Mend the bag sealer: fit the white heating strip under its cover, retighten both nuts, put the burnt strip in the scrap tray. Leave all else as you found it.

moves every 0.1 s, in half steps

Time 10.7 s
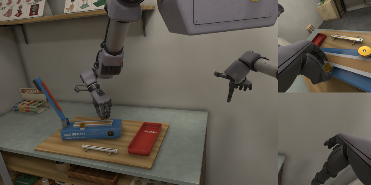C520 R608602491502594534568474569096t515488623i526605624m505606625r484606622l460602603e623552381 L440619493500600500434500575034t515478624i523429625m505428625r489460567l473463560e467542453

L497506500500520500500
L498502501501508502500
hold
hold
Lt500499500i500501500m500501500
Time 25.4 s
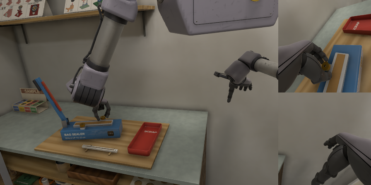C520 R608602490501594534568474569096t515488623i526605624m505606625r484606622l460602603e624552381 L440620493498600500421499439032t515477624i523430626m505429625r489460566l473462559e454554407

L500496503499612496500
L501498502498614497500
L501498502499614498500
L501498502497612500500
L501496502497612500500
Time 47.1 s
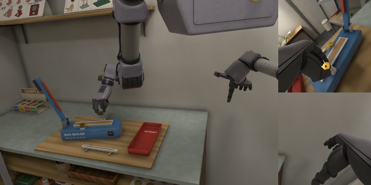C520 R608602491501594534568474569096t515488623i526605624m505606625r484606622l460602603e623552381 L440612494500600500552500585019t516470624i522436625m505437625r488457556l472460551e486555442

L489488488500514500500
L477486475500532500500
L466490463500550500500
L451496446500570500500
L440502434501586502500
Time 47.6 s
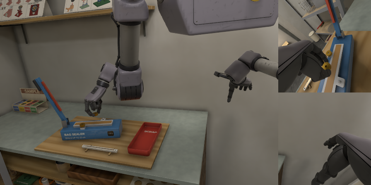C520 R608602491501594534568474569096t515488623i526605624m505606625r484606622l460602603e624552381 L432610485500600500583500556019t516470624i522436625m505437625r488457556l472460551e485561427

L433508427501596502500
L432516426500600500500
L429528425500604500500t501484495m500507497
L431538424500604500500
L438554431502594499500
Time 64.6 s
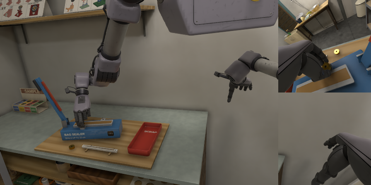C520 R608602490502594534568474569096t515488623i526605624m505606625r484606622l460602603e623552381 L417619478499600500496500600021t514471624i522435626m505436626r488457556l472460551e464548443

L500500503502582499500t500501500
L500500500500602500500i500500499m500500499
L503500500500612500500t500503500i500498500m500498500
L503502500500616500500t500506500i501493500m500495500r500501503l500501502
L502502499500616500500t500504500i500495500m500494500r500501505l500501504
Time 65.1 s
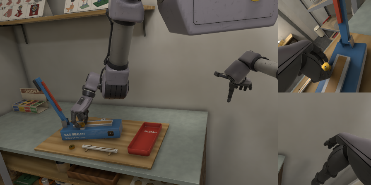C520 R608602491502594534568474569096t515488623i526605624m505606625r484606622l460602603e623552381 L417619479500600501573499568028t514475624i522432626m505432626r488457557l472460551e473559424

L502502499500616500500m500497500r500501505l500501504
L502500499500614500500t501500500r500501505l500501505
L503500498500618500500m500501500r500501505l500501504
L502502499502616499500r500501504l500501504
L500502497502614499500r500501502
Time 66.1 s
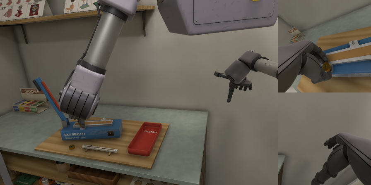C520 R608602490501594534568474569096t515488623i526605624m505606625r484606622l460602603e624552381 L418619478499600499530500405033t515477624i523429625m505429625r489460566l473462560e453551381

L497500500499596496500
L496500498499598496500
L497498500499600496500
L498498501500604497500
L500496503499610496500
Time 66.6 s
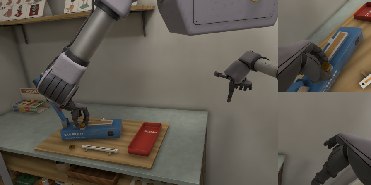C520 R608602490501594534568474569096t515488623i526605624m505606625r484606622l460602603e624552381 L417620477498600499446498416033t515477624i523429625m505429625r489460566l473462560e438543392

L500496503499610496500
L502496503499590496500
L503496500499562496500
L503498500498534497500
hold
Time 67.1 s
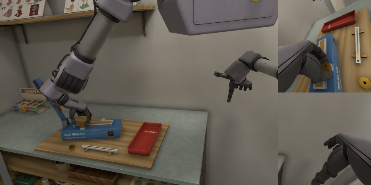C520 R608602491502594534568474569096t515488623i526605624m505606625r484606622l460602603e623552381 L417619478499600501405500468033t515477624i523429625m505429625r489460566l473462560e440543415

hold
hold
Lt500497500i500502500m500502500
L500500500500498500500t500495500i500505500m500505500
L499500498500496500500t500495500m500505500
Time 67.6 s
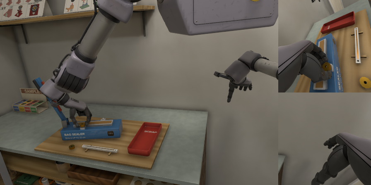C520 R608602491501594534568474569096t515488623i526605624m505606625r484606622l460602603e623552381 L417619478500600500405500469028t515475624i522432625m505432625r489460566l473462560e440544415

L499500498500494500500t500495500i500505500m500505500
L500500500499490498500t500495500i500505500m500505500
L500500500499486498500t499500500i500501500m500501500
L499500498500476500500t501491498i500504499m500504498r500500499l500500499
L499500498501464502500t502482494i499508497m500508496r500500497l500500497
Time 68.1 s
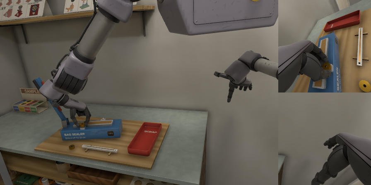C520 R608602491501594534568474569096t515488623i526605624m505606625r484606622l460602603e624552381 L417619478500600500409500458021t515471625i522435626m505435626r489460565l473462559e439543412

L502502499500446500500t503476491i499512496m500511495
L500500500500428500500i499512496m500511495r500500497l500500498
L502500499500410500500t503477492i499513496m500512495r500500497l500500498
L502502499501398502500l500500498
L500500500501396502500r500500497l500500498
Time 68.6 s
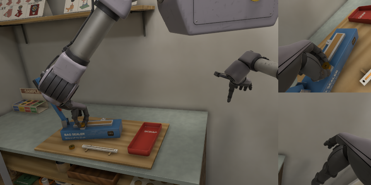C520 R608602491501594534568474569096t515488623i526605624m505606625r484606622l460602603e624552381 L417619478500600499454499411018t514469624i522435625m505436625r489460561l473462555e439542391

L500500500501398502500
L501500502503404500500r500499497l500499498
L501500502503404500500
L501500502501402502500
L501500502500394503500t504477492i499513496r500499499l500499498
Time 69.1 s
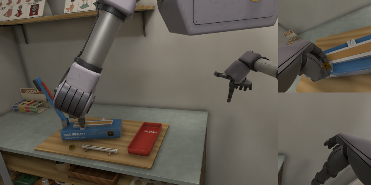C520 R608602490502594534568474569096t515488623i526605624m505606625r484606622l460602603e623552381 L418619478501600500538499408018t514469624i522436625m505436625r488459557l473461553e454551381

L500500503500388503500
L500500503500382503500
L498500501498382501500r500499499l500499499
L498500501498382501500
L497500502498384501500
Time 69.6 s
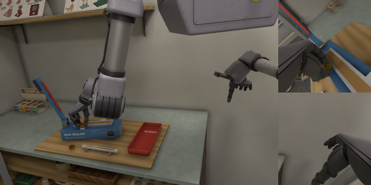C520 R608602490502594534568474569096t515488623i526605624m505606625r484606622l460602603e623552381 L417619478501600501598499481018t515470624i522436625m505437625r488457556l472460551e472561397

L497500502498382501500
L498498501497382500500
L498498501497382500500
L498498501497388500500
L498498501497410500500
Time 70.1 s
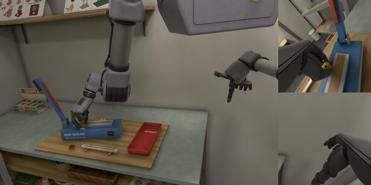C520 R608602491502594534568474569096t515488623i526605624m505606625r484606622l460602603e623552381 L417619478500600502568499573018t515470624i522437625m505437625r488457556l472460551e473559425

L498498501496434498500
L498498501497464500500
hold
hold
hold
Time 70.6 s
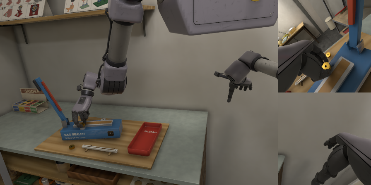C520 R608602490502594534568474569096t515488623i526605624m505606625r484606622l460602603e624552381 L417619478499600500543500590018t515470624i522436625m505437625r488457556l472460551e470555433

L500500500499506498500t503483494i499509497m500507497
L500500500499514498500t501495499i500503500m500502500
L500500500500532500500t500501500i500499500m500499500
L500500500500552500500
L500500500500580500500i500499500
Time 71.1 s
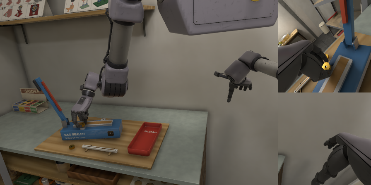C520 R608602491502594534568474569096t515488623i526605624m505606625r484606622l460602603e624552381 L417619478500600500561500579022t515472625i522435625m505435625r488457556l472460551e472557428

L501500502500600500500t500501500i500499500m500499500
L502502499500612500500t500503500i500497500m500497500
L502502499500614500500t500506500i500495500m500494500r500501503l500501503
L502500499502612499500t500504500r500502506l500501504
L502500499502612499500i500498500m500498500r500502508l500501504
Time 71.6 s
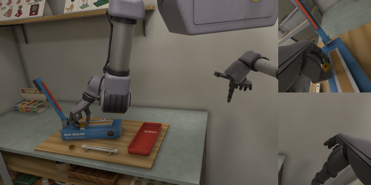C520 R608602491501594534568474569096t515488623i526605624m505606625r484606622l460602603e624552381 L417619479500600499600500498032t515477625i523430626m505429625r488459559l472461553e474562403

L500500497503616500500l500501505
L500500497503616500500r500501504
L499498498502614499500l500501504
L499498498500614497500
L499498498502608496500r500500501
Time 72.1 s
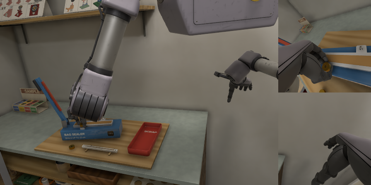C520 R608602490501594534568474569096t515488623i526605624m505606625r484606622l460602603e624552381 L418619478499600499552499414033t515477625i523430626m505429625r489460565l473462559e458554383

L499500498502602496500
L497500500500600497500
L497500500500598497500
L497498500500600497500
L498498501500608497500
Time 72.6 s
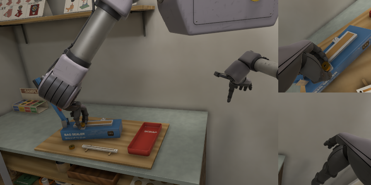C520 R608602490501594534568474569096t515488623i526605624m505606625r484606622l460602603e624552381 L417620477499600499467499406033t515477625i523430626m505429625r489460566l473462560e440543387

L500496503500602497500
L502494503501582494500
L503496500499554496500
L502498499498526497500
hold
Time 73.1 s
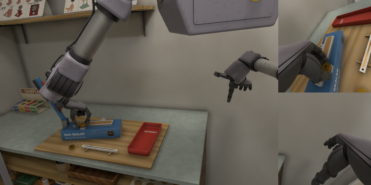C520 R608602491502594534568474569096t515488623i526605624m505606625r484606622l460602603e623552381 L417619478500600500419500442033t515477625i523430626m505429625r489460566l473462560e438543404

hold
hold
hold
Lt500498500i500502500m500502500
L498500501500498500500t500494500i499506500m500505500
L498500501500496500500m500505500
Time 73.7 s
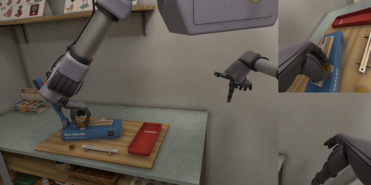C520 R608602491501594534568474569096t515488623i526605624m505606625r484606622l460602603e623552381 L417619478500600500419500442026t515474625i522433626m505433625r489460566l473462560e438543404

L500500500500494500500t500495500i499506500m500505500
L500500500500492500500t500498500i500501500m500505500
L500502500500486500500t500500499m500505500
L500502500500476500500t501494499i500505499m500502499
L500500497500464500500t502484496i499510497m500506497r500499498l500500498
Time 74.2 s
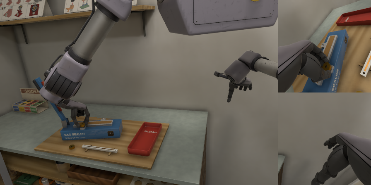C520 R608602491501594534568474569096t515488623i526605624m505606625r484606622l460602603e624552381 L417619478500600500428500431021t514472624i522436626m505436626r489460566l473462560e438543401

L500502497501446502500t503475492i499513496m500510495r500500497
L499502498500430503500t503475492i499514496m500511495r500500497l500500497
L500502500500416500500m500512495r500500497
L500502500500408500500i499515495r500500497l500500498
L500500500501402502500r500500497l500500498
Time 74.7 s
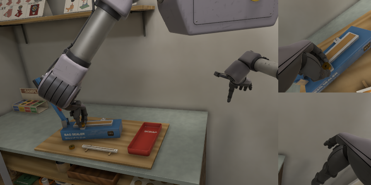C520 R608602491501594534568474569096t515488623i526605624m505606625r484606622l460602603e624552381 L417619478501600499487499401019t514470624i522436626m505437625r489460561l473462556e441543386

L501500502501402502500r500500497l500500498
L501500502501402502500
L500500500501396502500t505476491r500499497l500499498
L501500502500386503500
L501500502500382503500
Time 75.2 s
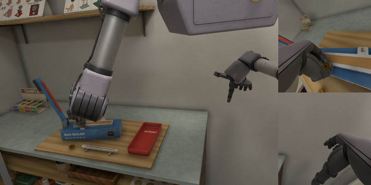C520 R608602490502594534568474569096t515488623i526605624m505606625r484606622l460602603e623552381 L418619478501600500571499429019t514470624i522437626m505437625r488459557l473461553e460555384

L500500503500384503500r500499499l500499498
L498500501498382501500
L498500501498384501500
L500500503498382501500
L500500503498384501500
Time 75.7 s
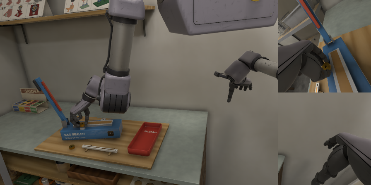C520 R608602490502594534568474569096t515488623i526605624m505606625r484606622l460602603e623552381 L417619478500600502597499523018t514471624i522437625m505437625r488458556l472460551e474562406

L500500503497382500500
L498498501497380500500
L498498501497382500500
L500498500497390500500
L501498502498414497500
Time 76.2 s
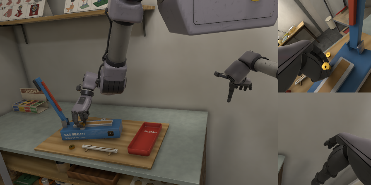C520 R608602491501594534568474569096t515488623i526605624m505606625r484606622l460602603e623552381 L417619478499600501534500594018t514471624i522437625m505437625r488458556l472460551e470555433

L501498502498440497500
L501498502499468498500
Lt506475492i499513496r500499500l500499500
hold
hold
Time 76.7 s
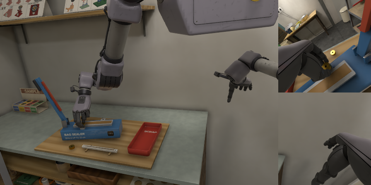C520 R608602490502594534568474569096t515488623i526605624m505606625r484606622l460602603e624552381 L417619478500600500515500599018t515470624i522437626m505437625r488457556l472460551e466551439

hold
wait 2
L497500502
hold
hold
L498498501500506500500t503478493i499513496m500510496
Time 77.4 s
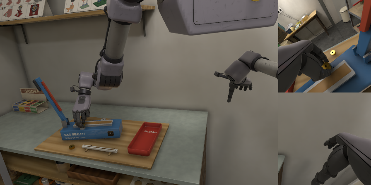C520 R608602490502594534568474569096t515488623i526605624m505606625r484606622l460602603e624552381 L417619478500600500515500599018t515470624i522436626m505437625r488457556l472460551e466551439

L500498503500514500500t501490497i500506498m500505498
L500500503500532500500t500500499i500499500m500500499
L500500503500552500500t500501500m500499500
L501500502501578502500
L500500500501598502500t500501500i500500499m500500499
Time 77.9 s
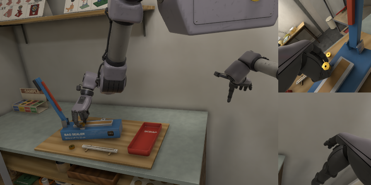C520 R608602491502594534568474569096t515488623i526605624m505606625r484606622l460602603e623552381 L417619479500600500549500587023t515472624i522434626m505434626r488457556l472460551e470556432

L502500499500606500500t500502500i500499500m500500499
L502500499500610500500t500505500i501494500m500496500r500501501l500501501
L500500500500610500500t500505500m500494500r500501505l500501504
L502502499500610500500t500503500i500497500r500503506l500501504
L502502499502610499500m500499500r500502506l500501505
